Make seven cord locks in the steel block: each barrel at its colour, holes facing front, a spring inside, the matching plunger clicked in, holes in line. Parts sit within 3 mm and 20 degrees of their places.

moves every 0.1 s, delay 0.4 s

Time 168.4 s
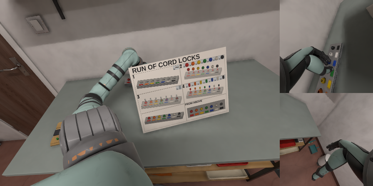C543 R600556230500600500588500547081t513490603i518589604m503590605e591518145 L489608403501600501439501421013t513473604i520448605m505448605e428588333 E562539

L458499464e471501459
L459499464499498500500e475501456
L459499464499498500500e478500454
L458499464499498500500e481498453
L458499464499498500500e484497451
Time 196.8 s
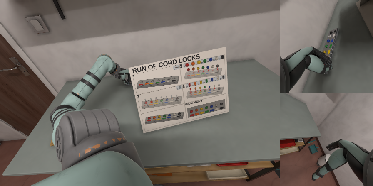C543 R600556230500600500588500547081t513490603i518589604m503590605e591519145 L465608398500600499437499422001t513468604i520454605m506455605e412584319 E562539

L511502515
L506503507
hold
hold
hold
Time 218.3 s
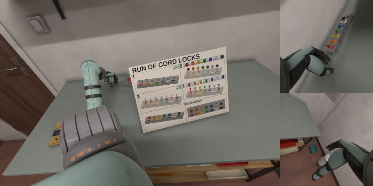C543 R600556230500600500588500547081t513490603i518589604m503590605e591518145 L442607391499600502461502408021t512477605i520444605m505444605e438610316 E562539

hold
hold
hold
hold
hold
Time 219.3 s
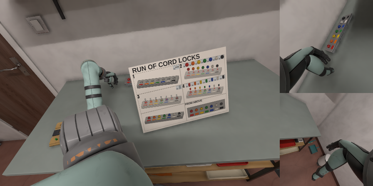C543 R600556230500600500588500547081t513490603i518589604m503590605e591518145 L442607391499600502461501408021t512477605i520444605m505444605e438610316 E562539

hold
hold
hold
hold
hold
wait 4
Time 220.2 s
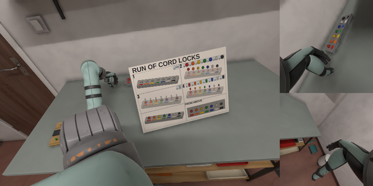C543 R600556230500600500588500547081t513490603i518589604m503590605e591518145 L442607391499600502461502408021t512477605i520444605m505444605e438610316 E562539

hold
hold
hold
hold
hold
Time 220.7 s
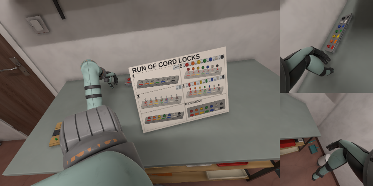C543 R600556230500600500588500547081t513490603i518589604m503590605e591518145 L442607391499600502461502408021t512477605i520444605m505444605e438610316 E562539

hold
hold
hold
hold
hold
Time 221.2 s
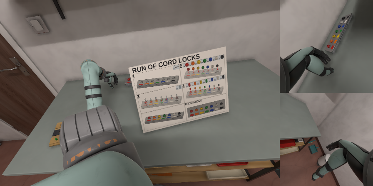C543 R600556230500600500588500547081t513490603i518589604m503590605e591518145 L442607391499600502461502408021t512477605i520444605m505444605e438610316 E562539

hold
hold
hold
hold
hold
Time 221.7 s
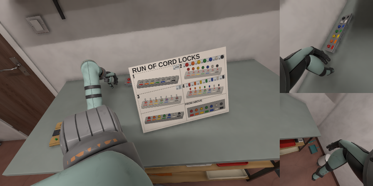C543 R600556230500600500588500547081t513490603i518589604m503590605e591518145 L442607391499600502461502408021t512477605i520444605m505444605e438610316 E562539

hold
hold
hold
R499497499 L499497499e492496497
R498490499e499494500 L499491499e469483489
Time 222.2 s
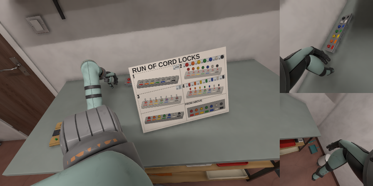C543 R600556230500600500588500547081t513490603i518589604m503590605e591518145 L442607391499600502461502408021t512477605i520444605m505444605e438610316 E562539

R497482498e497486499 L498483499501500499500e452465484
R497476497500500499500e496480499 L498476498e450453485
R498472498e495477500 L498472497e454447489
R500474499e496478500 L499474498e462450493
R502480500e497481500 L500479499e474458496
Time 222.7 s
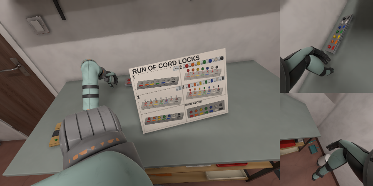C543 R601555231500600500588500547081t513490603i518589604m503590605e591518145 L444607392499600502461502408021t512477605i520444605m505444605e427606312 E562539

R502483500e497482499 L501482500e479461497
R501483499e497482499 L501482500500500500500e478458497
R500486499e498483499 L500484499e480457497
R500492499e499488500 L499490498e483463497
R500498499500500501500 Le489478498
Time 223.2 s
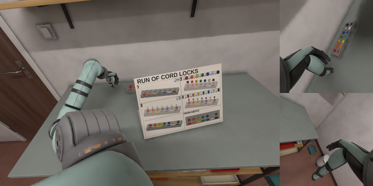C542 R606555233500600500588500547081t513490603i518589604m503590605e594520148 L449607395500600502461502408021t512477605i520444605m505444605e416596312 E562539

hold
hold
hold
hold
L499498499500500500500 B503498507
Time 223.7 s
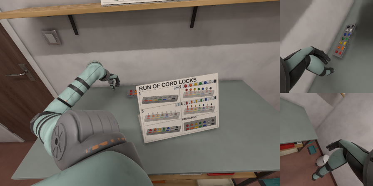C541 R610559235500600499588501547081t513490603i518589604m503590605e597521150 L452610397499600502461502408021t512477605i520444605m505444605e410584312 E562539

B509493523
B516488539
B521486548
B521486548
B516488538
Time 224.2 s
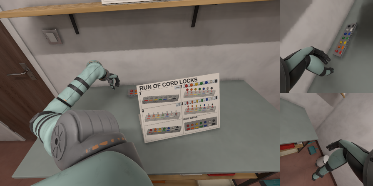C541 R610558235500600500588500547081t513490603i518589604m503590605e598521149 L453610396500600502461502408021t512477605i520444605m505444605e411584312 E562539

B509493521
hold
hold
hold
hold
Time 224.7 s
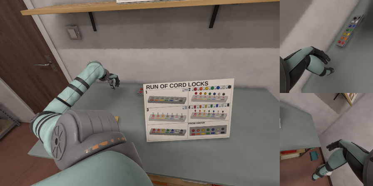C541 R609559235499600500588501547081t513490603i518589604m503590605e592521149 L451610397499600502461502408021t512477605i520444605m505444605e406584313 E562539

hold
hold
hold
hold
hold
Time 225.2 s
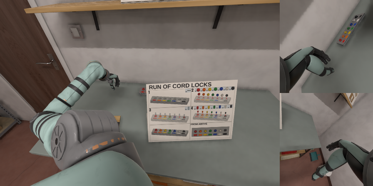C541 R610558235500600499588500547081t513490603i518589604m503590605e597521149 L453610397500600502461502408021t512477605i520444605m505444605e410584312 E562539

hold
R500502499e501503500 L500501499e496496500
R502510499e502510501 L501508499e492492500
R502518499e504519501 L501516499e492494500
R501524499500500501500e505523501 L500522499e494498500
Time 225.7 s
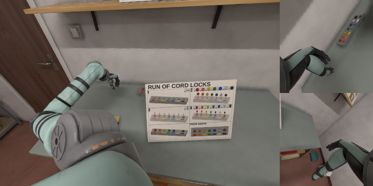C541 R609558235500600500588501547081t513490603i518589604m503590605e596521149 L452610397500600502461502408021t512477605i520444605m505444605e409584312 E562539

R500524499e504522501 L500523499500500500500e496502500
R500521499e504522501 L500521499e498505500
R500519499e505523501 L499519499500500500500e499506500
R499517498e505521501 L499516499e499506500
R499514498e504518500 L499514499e499502499
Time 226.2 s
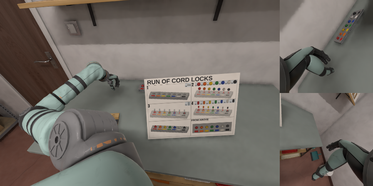C542 R607561234499600499588502547081t513490603i518589604m503590605e595520148 L449612395499600502461501408021t512477605i520444605m505444605e403574310 E562539

R498508498500500499500e503515500 L499509498e499498499
Re502510500 Le498495500
R498498498
R499497498
hold
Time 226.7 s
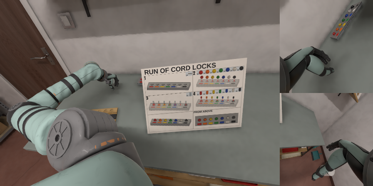C543 R602559231499600499588501547081t513490603i518589604m503590605e593520146 L444610392499600502461501408021t512477605i520444605m505444605e397565307 E562539

hold
hold
L500497500501500500500e501510498
L500495500e506527499
L500496500e511542498
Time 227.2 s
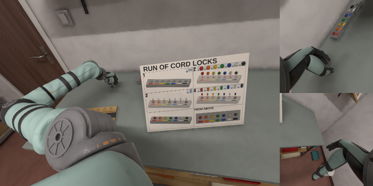C543 R601556231500600499588501547081t513490603i518589604m503590605e592520146 L443608392499600502461501408021t512477605i520444605m505444605e396561307 E562539

Le516547499
L500500498499500500500e517541500
L500501498e512525501
Le505509501
hold
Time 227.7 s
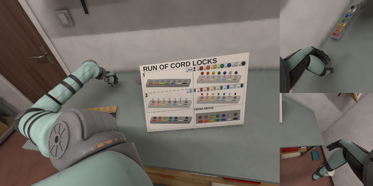C543 R601556231500600499588501547081t513490603i518589604m503590605e592520146 L443607392499600503461502408021t512477605i520444605m505444605e398571306 E562539

hold
hold
L499499496
L497499493
L496498492
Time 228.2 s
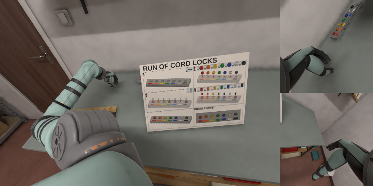C543 R600556230500600499588501547081t513490603i518589604m503590605e592520146 L443607392499600502461501408021t512477605i520444605m505444605e403583306 E562539

L495498490
L490499481500501500500
L484499471500502500500
L480498463500503500500
L477498457499504500500e491500456
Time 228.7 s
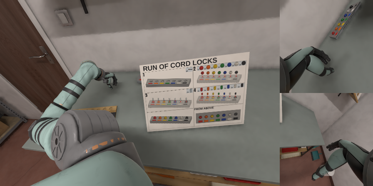C543 R600556230499600499588501547081t513490603i518589604m503590605e592520146 L441607388499600502461501408021t512477605i520444605m505444605e402583303 E562539

L475499454499505500500e494500452
L475499453499505499500e497498450
L475499454499504499500e501498451
L475499454499504500500e508505452
L475501454499505500500e512506455
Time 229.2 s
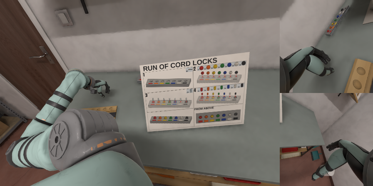C543 R601556231500600499588501547081t513490603i518589604m503590605e592520146 L431608368499600502455501411021t512477605i520444605m505444605e397583281 E562539

L476503456498505499500e512501457
L479508463498504499500e512500465
L484513471499504500500e513503474
L491514484499504500500e509505488
L496513495499503500500e505506498
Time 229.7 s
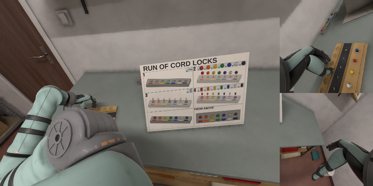C543 R600556231499600499588501547081t513490603i518589604m503590605e592520146 L417608344500600501448501415021t512477605i520444605m505444605e402585255 E562539

L499508499
L500502500
hold
hold
L499503500t500496500i500503500m500503500
